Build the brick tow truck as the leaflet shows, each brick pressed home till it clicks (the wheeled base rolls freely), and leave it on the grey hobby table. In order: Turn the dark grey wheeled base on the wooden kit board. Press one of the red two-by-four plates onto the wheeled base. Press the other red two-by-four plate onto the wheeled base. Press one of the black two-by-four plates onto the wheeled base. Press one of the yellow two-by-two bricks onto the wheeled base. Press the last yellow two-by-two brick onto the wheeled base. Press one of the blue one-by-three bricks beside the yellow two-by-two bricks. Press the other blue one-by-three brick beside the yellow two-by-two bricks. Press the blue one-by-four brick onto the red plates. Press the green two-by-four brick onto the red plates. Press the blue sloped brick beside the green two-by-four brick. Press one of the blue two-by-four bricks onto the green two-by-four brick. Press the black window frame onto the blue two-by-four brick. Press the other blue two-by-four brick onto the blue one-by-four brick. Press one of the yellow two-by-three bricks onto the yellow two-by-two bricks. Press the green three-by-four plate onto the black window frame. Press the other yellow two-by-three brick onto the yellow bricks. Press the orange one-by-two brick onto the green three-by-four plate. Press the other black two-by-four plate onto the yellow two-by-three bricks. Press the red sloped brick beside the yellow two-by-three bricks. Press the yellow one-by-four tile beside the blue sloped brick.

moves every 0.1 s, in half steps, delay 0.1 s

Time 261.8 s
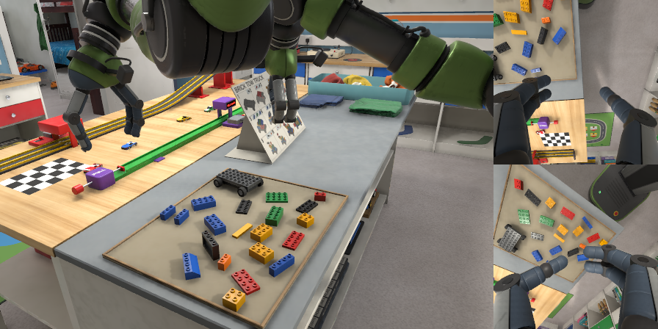C524 R515552417500600500514500401021t500481629i512518630m488518630e592527370 L437552402500600500436500423073t500546646i512455647m488455647e492503341

R501498496 L502498497
R502498494 L502498497
hold
R502498497
L502498497
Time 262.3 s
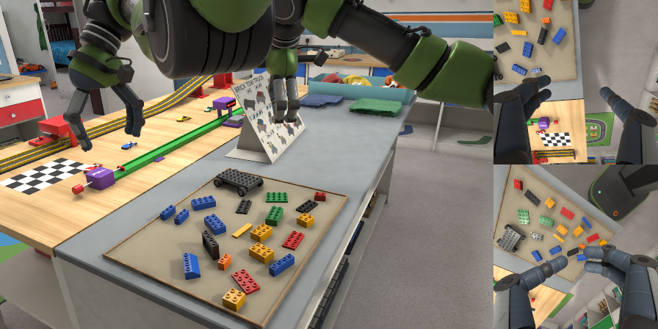C524 R515552417500600500514500401021t500481629i512518630m488518630e593527370 L438552402500600500436500423073t500546646i512455647m488455647e492503341

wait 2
B500499500
B501494500
B503486500
B506477500
B508468500
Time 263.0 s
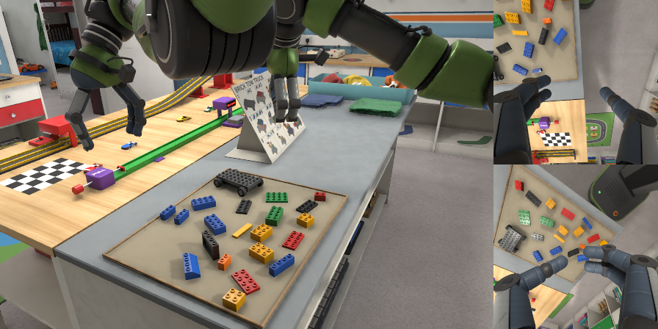C524 R516551418500600501514501401021t500481629i512518630m488518630e594527372 L438552403500600501436501423073t500546646i512455647m488455647e493503343

B509460500
B511452500
B512446500
B514441500
B514437500
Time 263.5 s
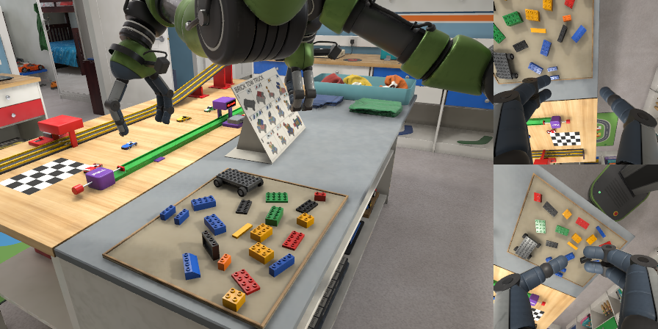C524 R526552438500600500514500401021t500481629i512518630m488518630e604527391 L449552423500600501436501423073t500546646i512455647m488455647e503503362

B515434500
B516432500
B516432500
B516432500
B515434500
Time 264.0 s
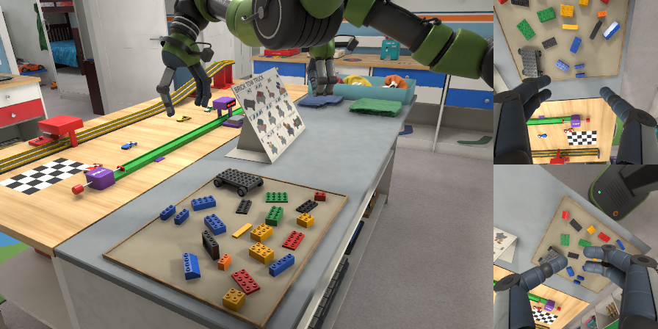C524 R543552469500600500514500401021t500481629i512518630m488518630e621527421 L466552454500600500436500423073t500546646i512455647m488455647e520503392

B515437500
B514441500
B512446500
B511453500
B509460500
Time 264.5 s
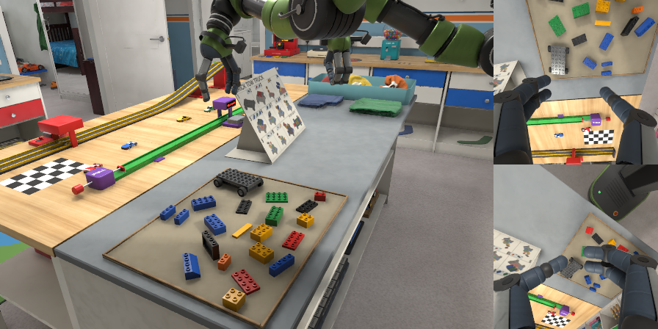C524 R559552498500600500514500401021t500481629i512518630m488518630e636527450 L482552483500600500436500423073t500546646i512455647m488455647e536503421

B508468500
B505476500
B503486500
hold
hold
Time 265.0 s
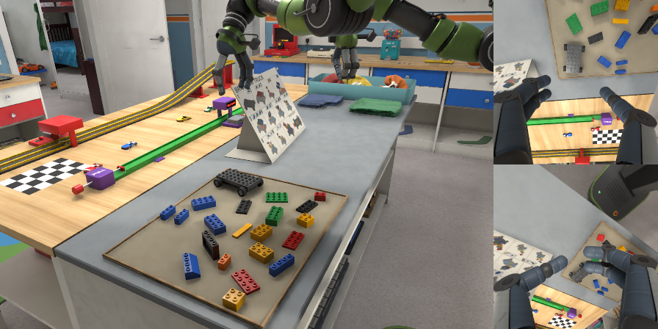C524 R567552512500600500514500401021t500481629i512518630m488518630e644527464 L489552497500600500436500423073t500546646i512455647m488455647e543503434

hold
hold
hold
hold
hold
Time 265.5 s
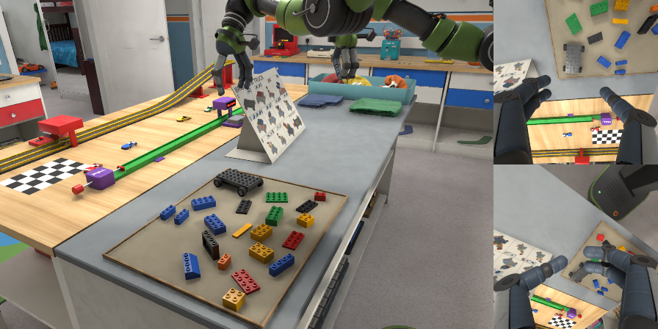C524 R566552510500600500514500401021t500481629i512518630m488518630e644527464 L489552496500600501437501423073t500546646i512455647m488455647e543503434

hold
hold
hold
hold
hold
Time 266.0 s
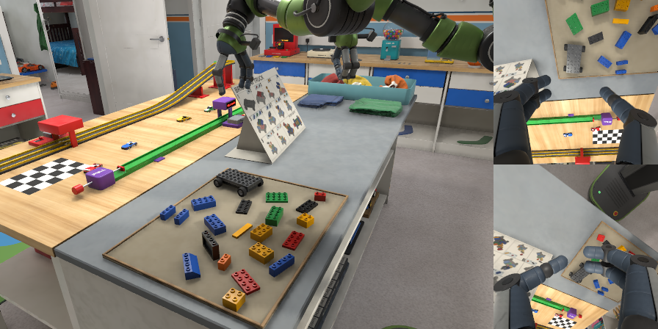C524 R566552511500600500514500401021t500481629i512518630m488518630e644527464 L489552496500600500436500423073t500546646i512455647m488455647e543503435

hold
hold
R501506498e497506500 L501504498e499504502
R501516498e497516500 L502516497e499514502
R502530497e497532500 L502530497e499528502
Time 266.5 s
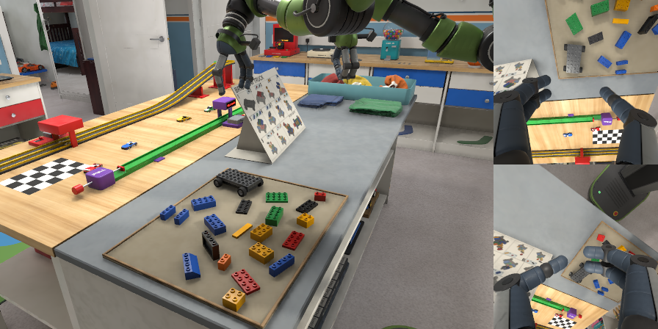C524 R566552511500600500514500401021t500481629i512518630m488518630e644527464 L489552496500600500436500423073t500546646i512455647m488455647e543503435

R501542498e497544500 L502544497e499542502
R501556498e500552500 L501556498e498550503
R501564498e500556500 L501564498e499552502
R501564498e500556500 L501564498e499554502
R501560498e500556500 L501560498e499554502
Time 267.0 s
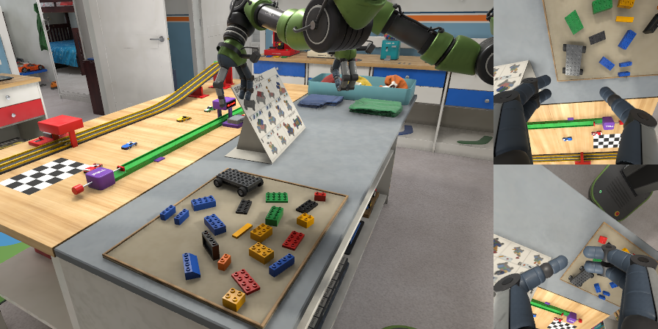C524 R566561511500600500514500401021t500481629i512518630m488518630e644535464 L489562496500600500436500423073t500546646i512455647m488455647e543511434

R502556497e497556500 L501556498e499554502
R502556497e497556500 L501554498e498554503
R502556497e497556500 L501554498e498554503
R501554498e496556502 L500552497e499554502
R501554498e496556502 L500552497e499554502
